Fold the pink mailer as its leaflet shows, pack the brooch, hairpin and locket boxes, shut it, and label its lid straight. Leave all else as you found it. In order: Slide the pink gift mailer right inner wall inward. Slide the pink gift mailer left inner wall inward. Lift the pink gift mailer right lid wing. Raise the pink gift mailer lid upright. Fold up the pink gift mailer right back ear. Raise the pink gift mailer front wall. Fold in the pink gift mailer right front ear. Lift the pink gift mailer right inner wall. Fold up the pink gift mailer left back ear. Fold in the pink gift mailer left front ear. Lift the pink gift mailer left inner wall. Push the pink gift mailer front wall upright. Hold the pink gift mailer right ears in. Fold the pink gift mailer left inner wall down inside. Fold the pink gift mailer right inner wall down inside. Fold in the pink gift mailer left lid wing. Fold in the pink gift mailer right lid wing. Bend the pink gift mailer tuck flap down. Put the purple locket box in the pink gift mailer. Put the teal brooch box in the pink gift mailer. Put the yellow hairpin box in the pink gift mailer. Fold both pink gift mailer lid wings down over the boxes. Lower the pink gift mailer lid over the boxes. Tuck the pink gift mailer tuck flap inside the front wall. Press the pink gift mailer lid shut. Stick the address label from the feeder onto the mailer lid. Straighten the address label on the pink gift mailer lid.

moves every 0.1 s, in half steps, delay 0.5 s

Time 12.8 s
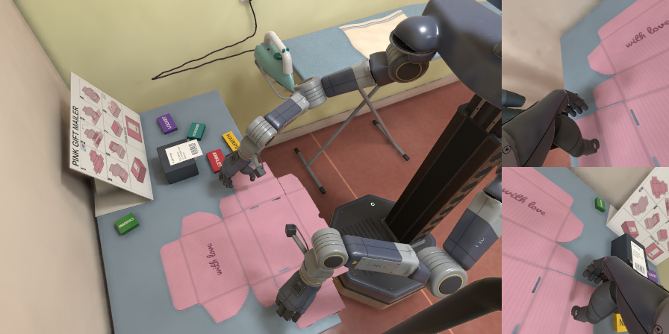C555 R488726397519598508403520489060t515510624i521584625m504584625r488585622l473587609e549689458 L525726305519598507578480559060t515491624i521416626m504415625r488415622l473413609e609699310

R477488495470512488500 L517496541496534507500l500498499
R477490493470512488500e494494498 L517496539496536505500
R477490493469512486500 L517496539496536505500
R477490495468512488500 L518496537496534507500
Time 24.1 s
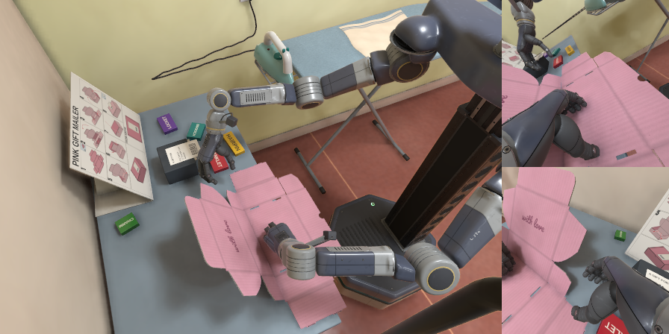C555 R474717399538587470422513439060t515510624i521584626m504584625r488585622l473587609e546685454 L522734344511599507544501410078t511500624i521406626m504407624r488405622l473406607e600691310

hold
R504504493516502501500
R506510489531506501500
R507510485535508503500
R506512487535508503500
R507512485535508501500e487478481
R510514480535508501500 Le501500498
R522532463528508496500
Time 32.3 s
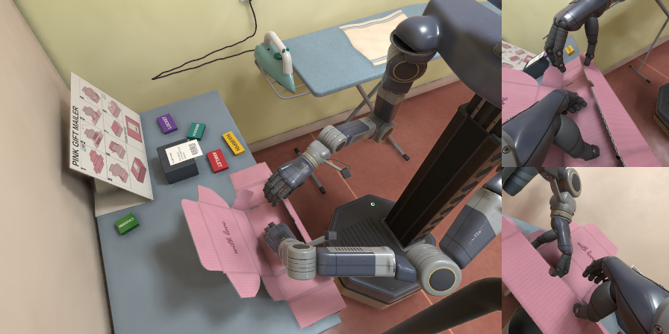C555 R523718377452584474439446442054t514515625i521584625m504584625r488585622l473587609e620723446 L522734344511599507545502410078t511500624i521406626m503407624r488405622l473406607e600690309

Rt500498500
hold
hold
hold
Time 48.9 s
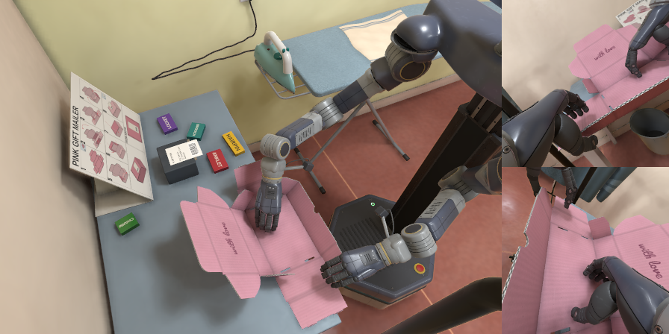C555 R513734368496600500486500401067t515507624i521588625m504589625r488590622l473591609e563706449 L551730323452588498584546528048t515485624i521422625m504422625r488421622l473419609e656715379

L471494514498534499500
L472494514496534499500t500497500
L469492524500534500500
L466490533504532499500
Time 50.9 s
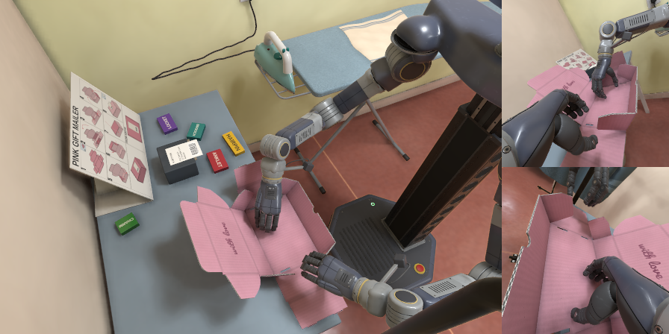C555 R513734368496600500486499401067t515506624i521588625m504589625r488590622l473591609e563706450 L543716318473589536578542454048t515484624i521422625m504422625r488421622l473419609e644709303

hold
L498500499501500498500
hold
hold
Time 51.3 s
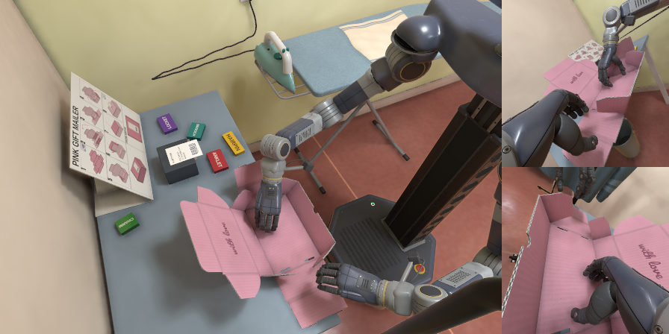C555 R513734368496600500486499401067t515506624i521588625m504589625r488590622l473591609e563706450 L550721314461589522583545467048t515485624i521422625m504422625r488421622l473419609e655716316

hold
hold
L497502501
hold
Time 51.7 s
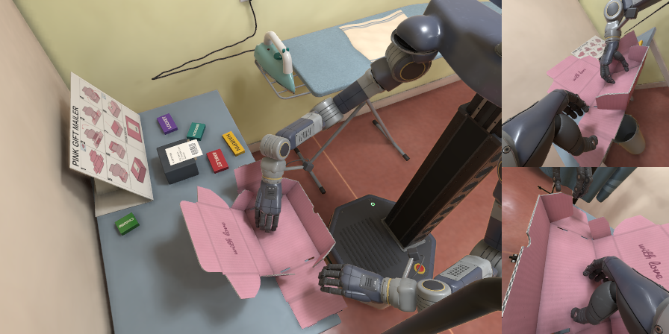C555 R513734368496600500486499401067t515507624i521588625m504589625r488590622l473591609e563706450 L551721313460590519584544469048t515485624i521422625m504422625r488421622l473419609e656718322

hold
L514514496494486505500
L528526492489472509500
L530524493486468512500
L525526493486472510500e452502674
L514554494490482505500e460490621
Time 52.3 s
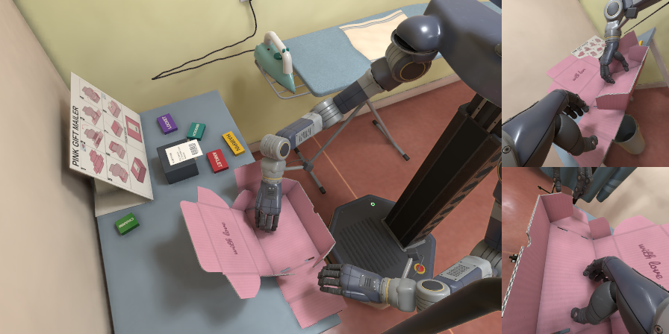C555 R513734368496600500486499401067t515506624i521588625m504589625r488590622l473591609e563706450 L551722314460590519584544469048t515485624i521422625m504422625r488421622l473419609e656718322

L498580493e483492553
L470558482e510506468
L445516474
L457472484501502498500
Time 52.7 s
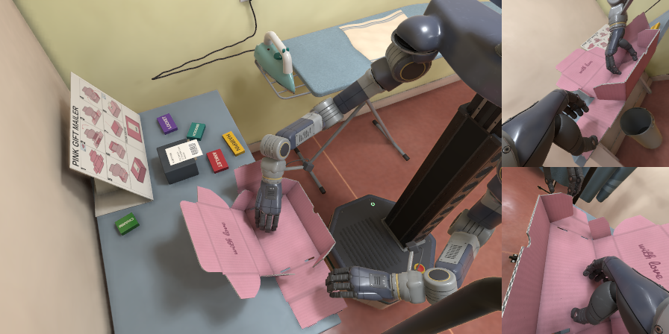C555 R513734368496600500486499401067t515506624i521588625m504589625r488590622l473591609e563706450 L556726311451587503585549482048t515485624i521422625m504422625r488421622l473419609e654723347

L483436501499504497500
L491420514497506497500
L491422522497508497500
L488426532496510499500
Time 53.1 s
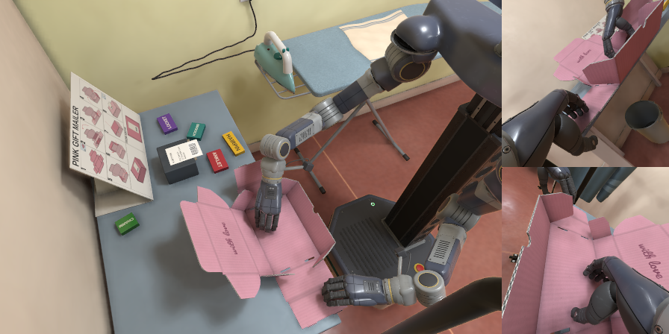C555 R513734368496600500486499401067t515507624i521588625m504589625r488590622l473591609e563706450 L552738308450587498586549485048t515485624i521422625m504422625r488421622l473419609e650722360

L484432539497510497500t499498500
L481440548497510495500
L476448555497510495500t499497500e474474429
L474458563497510495500e465474439
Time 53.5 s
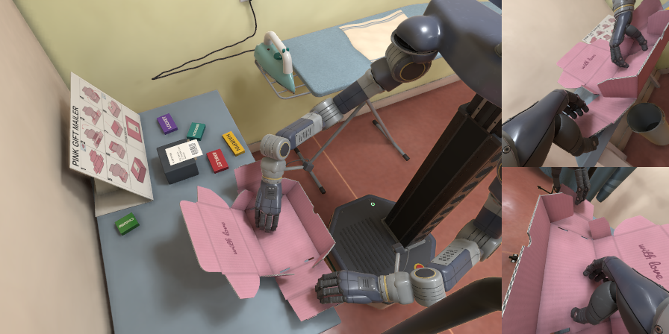C555 R513734368496600500486499401067t515507624i521588625m504589625r488590622l473591609e563706450 L548725309452588498586547481050t516486624i521422625m504422625r488421622l473419609e656722339

L474466569497510497500e456478453
L473476573499508497500t500497500
L470488575499506497500
L470500575501504496500t501497500
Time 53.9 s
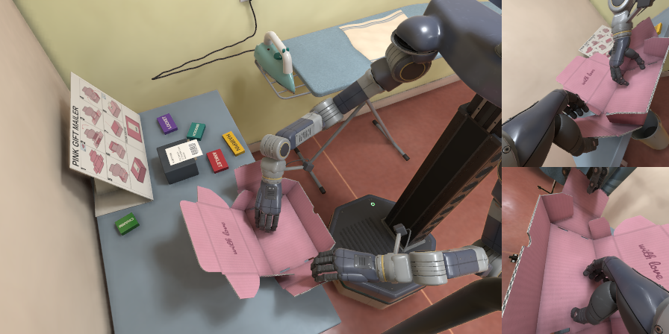C555 R513734368496600500486499401067t515507624i521588625m504589625r488590622l473591609e563706450 L544711318455589500586544473049t515486624i521422625m504422625r488421622l473419609e653719322

L470512575503500497500t502497500
L470524568509494497500
L473534561514490496500t505495500r499502500
L482526538511492497500t507494500
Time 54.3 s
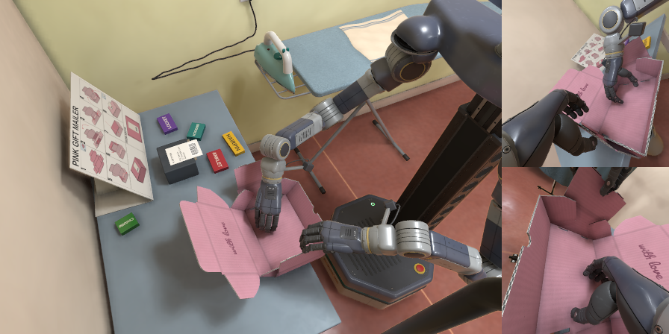C555 R513734368496600500486499401067t515507624i521588625m504589625r488590622l473591609e563706450 L538704334457590501585541467049t514485624i521422625m504422625r488421622l473419609e644714311

L493512515t507495500
Lt506497500
hold
Lt504499501
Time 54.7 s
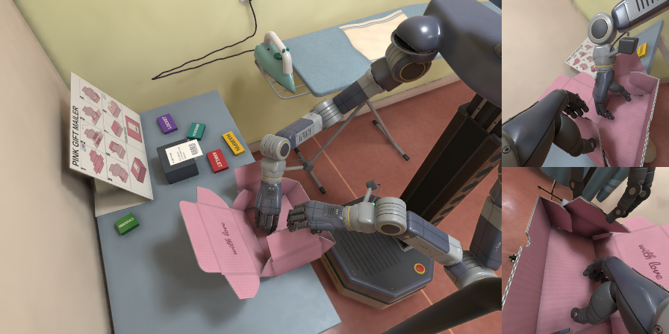C555 R513734368496600500486499401067t515507624i521588625m504589625r488590622l473591609e563706450 L532708349460592504587539470050t510487624i521422625m504422625r488420622l473419609e635713312

L501500498t504500501
L511490472t503501501
L524480438t503502500e527496479
L529476421t500504500
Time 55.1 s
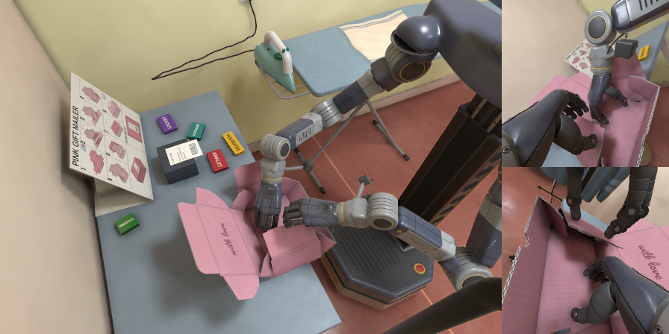C555 R513734368496600500486499401067t515507624i521588625m504589625r488590622l473591609e563706450 L530710352461592506588539473045t515482624i521422625m504422625r487421622l473419609e633714315

L530476419t499504500
L530476424t498503500
L529470427t497501499
L520450443
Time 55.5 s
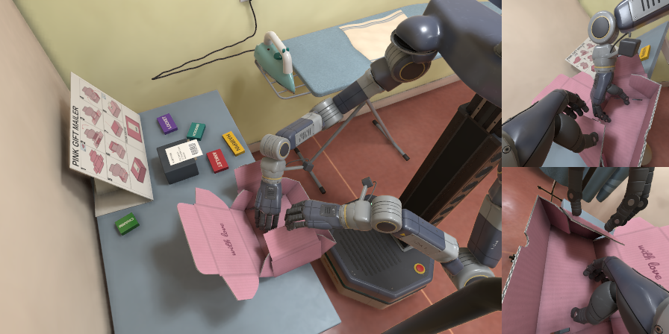C555 R513734368496600500486500401067t515507624i521588625m504589625r488590622l473591609e563706450 L533707346461592506588539473044t518481625i521422625m504422625r487421622l473419609e636714313

L513432466t498500500e484460445
L507450485
hold
hold
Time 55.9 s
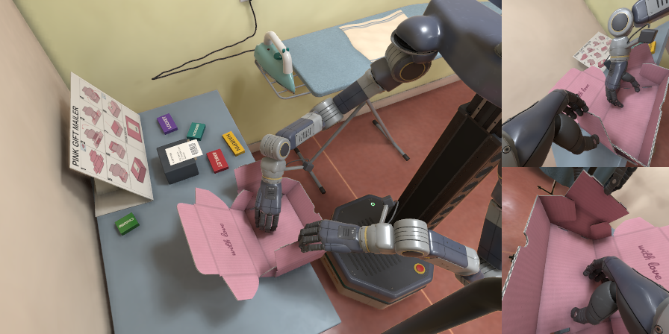C555 R513734368496600500486500401067t515507624i521588625m504589625r488590622l473591609e563706450 L539702331460592506588540473048t517485625i521421625m504422625r487421622l473419609e641713310

hold
L504514514504488493500t500503500i500497500m500497500r500496500l500497500
L509528526509476486500t500506500i500494500m500494500r500494500l500496501
L512532529511472485500i500495500
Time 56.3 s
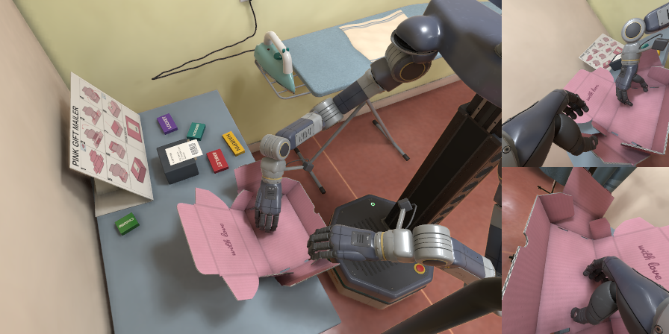C555 R513734368496600500486499401067t515507624i521588625m504589625r488590622l473591609e563706450 L542691324461592506588540473048t515485624i521421625m504422625r487422622l473419609e640707301

L512532529511474485500l500497500
L512534527511472485500
L514534529511472487500
L513538531504474493500
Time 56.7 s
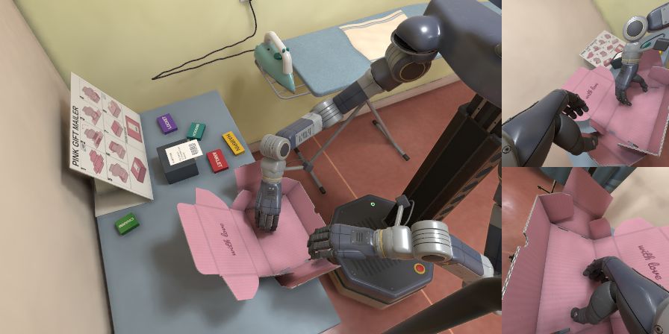C555 R513734368496600500486499401067t515506624i521588625m504589625r488590622l473591609e563706450 L543694326464593506591537480051t515486625i521420625m504420625r487419622l473417609e640707302

L513546533498474499500
L513552538494474506500
L515554540488474511500e565542615
L511544533488480513500e562528616
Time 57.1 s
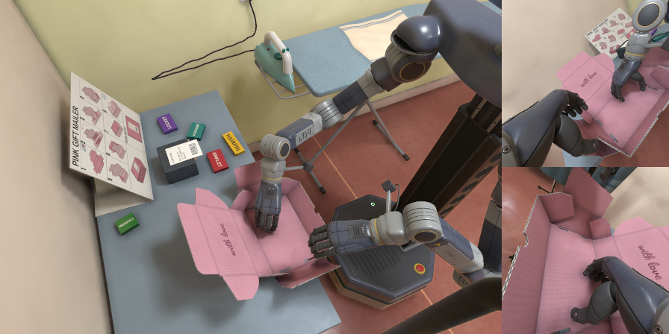C555 R513734368496600500486499401067t515507624i521588625m504589625r488590622l473591609e563706450 L546701332473596508596527503060t515491625i521416625m504416625r487416622l473413609e639711308

L502524526490486512500e550516629
L502524520491488508500e549500652
L508532521492488506500e552484648
L490532531492488506500e527486586
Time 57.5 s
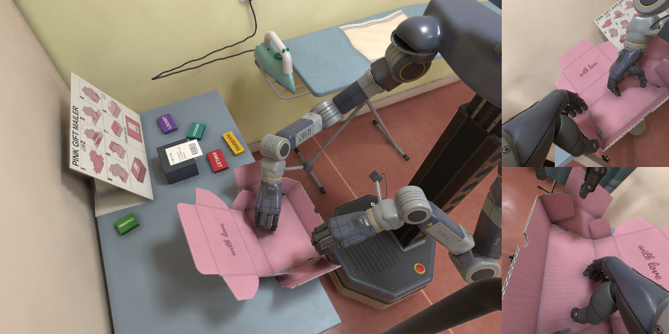C555 R513734368496600500486499401067t515507624i521588625m504589625r488590622l473591609e563706450 L549712340471596501593528522060t515491625i521416625m504416625r487416622l473413609e644719322

L465532544494492505500e490496524
L462524528499494496500e467498517
L474510504504496487500e453494536
L479498493507500483500
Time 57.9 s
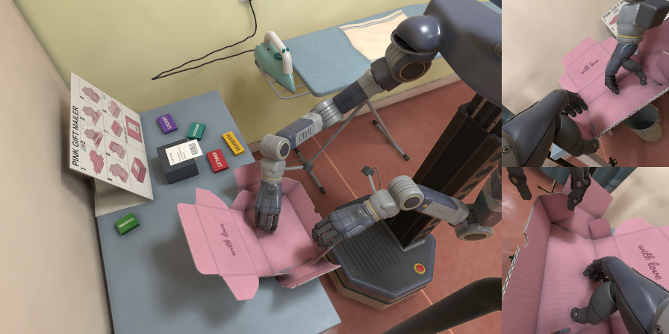C555 R513734368496600500486499401067t515507624i521588625m504589625r488590622l473591609e563706450 L550718345464593490588537530060t515491625i521416625m504416625r487416622l473413609e656722352

L478496491508502482500
L470498488510500476500
L463500484511500472500
L460506481512500470500e394438563
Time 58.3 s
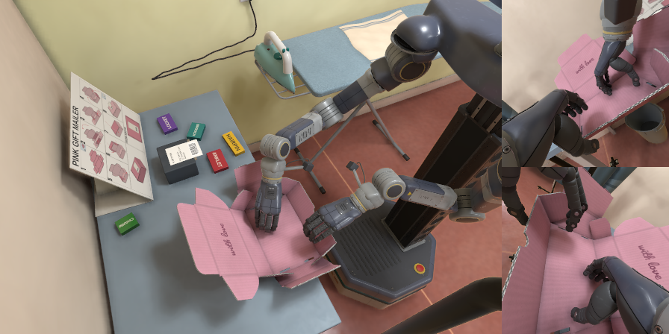C555 R513734368496600500486499401067t515507624i521588625m504589625r488590622l473591609e563706450 L544724352467593486587535535060t515491625i521416625m504416625r487416622l473413609e653720367

L464514482510500474500e407436548
L478528489508500482500t501496500e446456531
L494544494505500491500e483480515
L501550496502500494500t501493500
